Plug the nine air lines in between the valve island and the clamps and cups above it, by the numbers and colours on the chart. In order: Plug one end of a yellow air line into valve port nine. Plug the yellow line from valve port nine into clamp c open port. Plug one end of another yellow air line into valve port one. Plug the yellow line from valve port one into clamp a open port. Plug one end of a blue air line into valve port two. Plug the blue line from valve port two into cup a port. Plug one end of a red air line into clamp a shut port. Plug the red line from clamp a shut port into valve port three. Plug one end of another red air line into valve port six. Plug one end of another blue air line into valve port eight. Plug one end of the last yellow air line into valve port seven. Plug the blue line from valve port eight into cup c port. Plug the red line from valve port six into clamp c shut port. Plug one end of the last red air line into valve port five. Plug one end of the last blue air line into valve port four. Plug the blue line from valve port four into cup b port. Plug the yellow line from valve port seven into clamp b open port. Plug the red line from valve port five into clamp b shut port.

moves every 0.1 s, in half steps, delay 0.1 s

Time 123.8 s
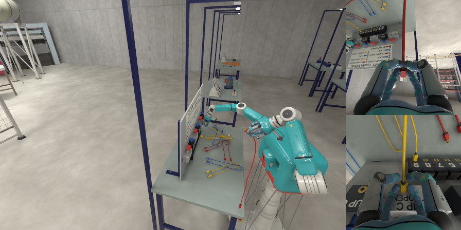C529 R587759657475597509413482455028t500480622i519500622m500521622r479500622e666694624 L608640444443573537505548412012t500509621i509500622m500483623r483500623e644652372

Rt500498501i504500501m500503501r497500501
Rt500501500i499500500m500500501r500500501
Rm500498500r502500500
Ri499500500
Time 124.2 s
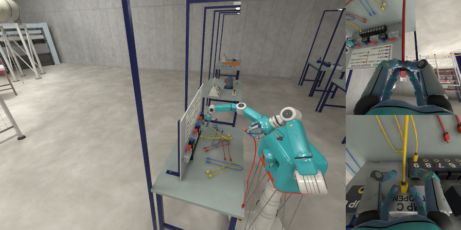C529 R587759657475597509413482455037t500475623i525500623m500526624r474500624e666694624 L608640444443573537505548412012t500509621i509500622m500483623r483500623e644652372

R503498499
hold
hold
hold
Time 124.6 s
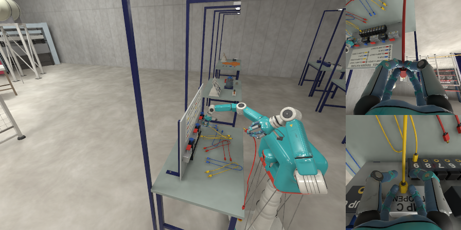C529 R587759657475597509413482455036t500475623i525500623m500525624r475500624e666694624 L608640444443573537505548412012t500509621i509500622m500483623r483500623e644652372

hold
hold
R506488496t500496500i504500500m500504500r496500500
R513480493
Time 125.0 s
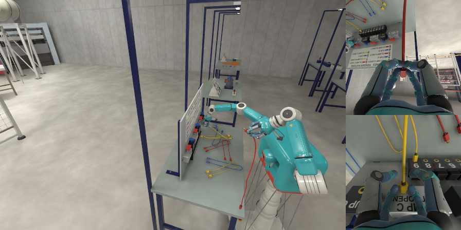C529 R587759657476597509413482455036t500475623i525500623m500525623r475500624e666694624 L608640444443573537505548412012t500509621i509500622m500483623r483500623e644652372

R519470485500498500500i503500500
R524464472500496500500
R518470444500492500500
R509484417500488500500e527472505
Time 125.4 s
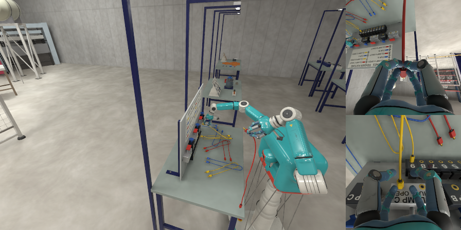C529 R591753652475597508413482453043t500471623i528500623m500528624r472500624e671690626 L608640444443573537505548412012t500509621i509500622m500483623r483500623e644652372

R499504398500486500500
R494520389498484499500
R493532386498482499500
R496538385498482499500
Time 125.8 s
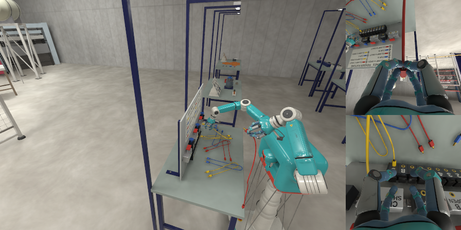C529 R591756630475597505419482444044t500471623i528500623m500528624r472500624e675686627 L608640444443573537505548412012t500509621i509500622m500483623r483500623e644652372

R494540385500482500500
R495540387500482500500e464508486
R493540386498482499500e455510482
R493540386498482499500e451512477
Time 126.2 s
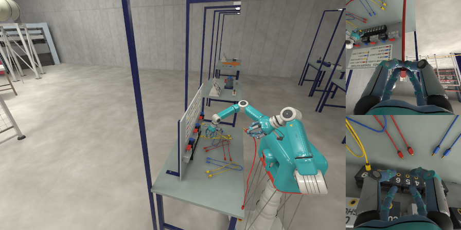C529 R589765605475597502427483434044t500471623i528500623m500528624r472500624e669688625 L608640444443573537505548412012t500509621i509500622m500483623r483500623e644652372

R493540386500482500500e449522476
R495538387500484500500e444522469
R495540387498484499500
R495540387500482500500
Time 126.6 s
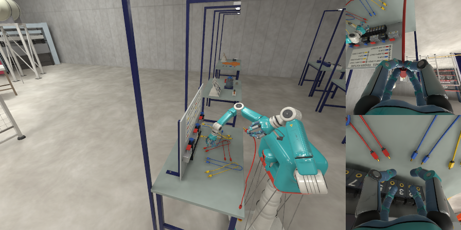C529 R588774581475597499436483425044t500471623i528500623m500528624r472500624e658692619 L608640444443573537505548412012t500509621i509500622m500483623r483500623e644652372

R495540387500482500500
R495540387500482500500
R494538389500484500500
R495540387500484500500e443534432
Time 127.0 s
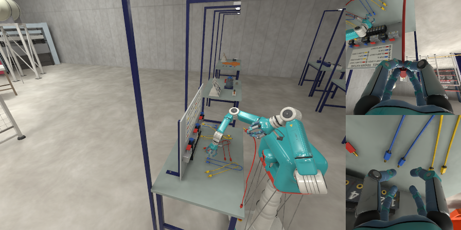C529 R586783557476597495447483417044t500471623i528500623m500528624r472500624e644699609 L608640444443573537505548412012t500509621i509500622m500483623r483500623e644652373

R495542387500482500500e447534428
R494542389500482500500e454538424
R495542396500484500500e460542421
R497540406500486500500e469540425
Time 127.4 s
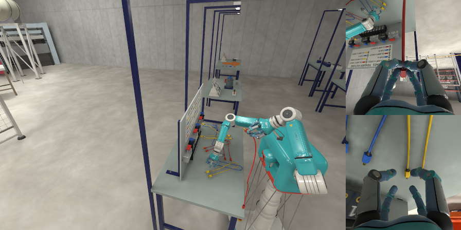C529 R584793533477597493457483411044t500471623i528500623m500528624r472500624e633707593 L608640444443573537505548412012t500509621i509500622m500483623r483500623e644652373

R498532429500488500500e480530443
R499520454500492500500
R500506478
hold
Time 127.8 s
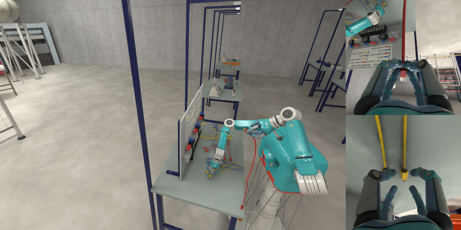C529 R584799519478597491464484408044t500471623i528500623m500528624r472500624e628713580 L608640444443573537505548412012t500509621i509500622m500483623r483500623e644652372

hold
hold
hold
R503510504499498502500t500503500i498500500m500497500r503500500
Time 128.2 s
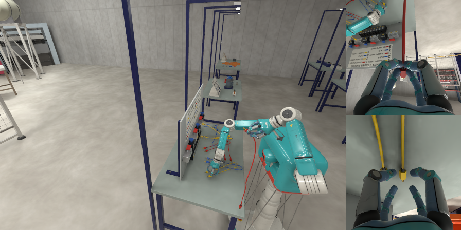C529 R584799519478597491464483408044t500471623i528500623m500528624r472500624e627714580 L608640444443573537505548412012t500509621i509500622m500483623r483500623e644652372

R504522505t500505498i492500497m500492497r508500497
R506530505t500502500i498500500m500498500r502500500
R504530502
R502526501m500502501r498500501
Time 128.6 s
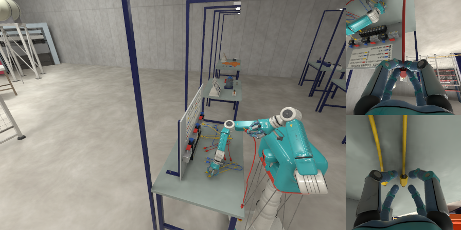C529 R584804520478597490465483408036t500475622i524500622m500524623r476500623e628717580 L608640444443573537505548412012t500509621i509500622m500483623r483500623e644652372

R503520499
R503510499 Lt500481486i470500475m500533476r533500476
R503510499498500499500 Lt500482487i472500477m500531478r531500478
hold
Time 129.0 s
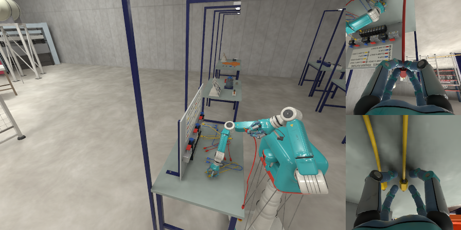C529 R584807520478597490465483408037t500475622i525500623m500526623r474500623e628719579 L608640444443573537504548412012t500509621i509500622m500483623r483500623e644652372

Lt500482488i472500478
R503508499t500500501i499500501m500497500r503500500
R504504500t500503501i496500501m500495500r505500500
R506498501m500495500r505500500
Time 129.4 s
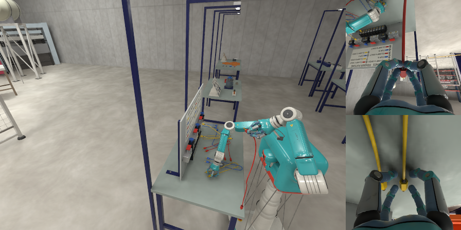C529 R584807520478597490465483408035t500476622i524500623m500525623r475500623e628719579 L608640444443573537504548412012t500509621i509500622m500483623r483500623e644652372

R504502500t500503501i496500501m500495500r505500500
R503506499t500504500i495500500m500495500r505500500
R503506499t500504500i495500500m500495500r505500500
Rt500504501i495500500m500494500r506500500
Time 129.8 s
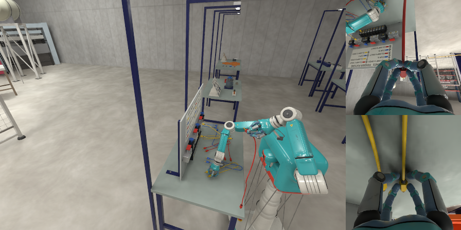C529 R585807520478597490465482408024t500481623i518500623m500519623r481500623e628719579 L608640444443573537504548412012t500509621i509500622m500483623r483500623e644652372

Rt500503501i495500501m500499500r501500500
Rt500503500i495500500r500500499
Rt500504500i495500500m500500499
Rt500504500i494500499
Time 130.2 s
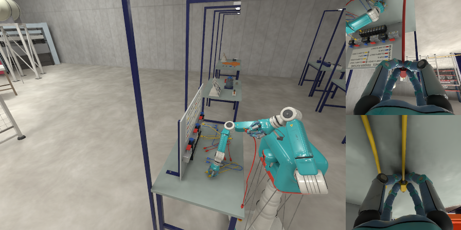C529 R585807520478597490465482408018t500487623i512500623m500519624r481500623e628719580 L608640444443573537504548412012t500509621i509500622m500483623r483500623e644652372

R502504501t500504501i495500500
Rt500504501i494500500
Rt500503500i494500500
Rt500500499i493500499
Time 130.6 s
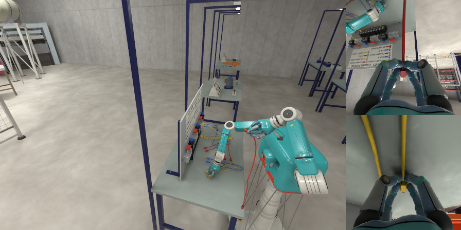C529 R585807520478597490465482408016t500489624i510500625m500519624r481500623e629719580 L608640444443573537504548412012t500509621i509500622m500483623r483500623e644652372

R500504500t500506497i492500496m500494498r506500498
R500500500t500518489i475500482m500476487r523500487
R500490500t500528480i463500466m500464473r537500473
R502474501t500532473i459500456m500460464r541500464
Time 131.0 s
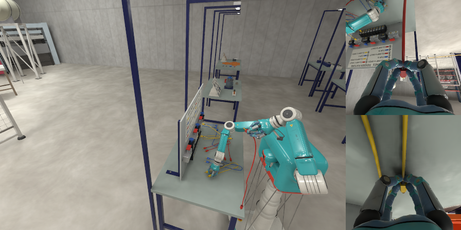C529 R585807520478597490465482408013t500490623i508500624m500516623r482500623e628719580 L608640444443573537505548412012t500509621i509500622m500483623r483500623e644652372

R503458499t500528478i463500464m500465471r537500471
R502452501t500523484i468500473m500470479r532500478
R500464500e495474502
hold
